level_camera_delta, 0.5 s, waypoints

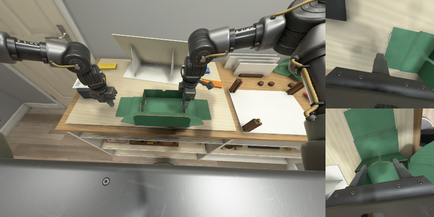R 118 485 363, 0 100 0, -5 0 -100, 73. L -284 527 365, 4 100 0, 100 -4 -4, 0. Base. Head 2 57. Camera 579, 0 84 54, 100 0 0

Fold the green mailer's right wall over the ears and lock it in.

R502513499500500500501 L502506501500500500501 B500500500
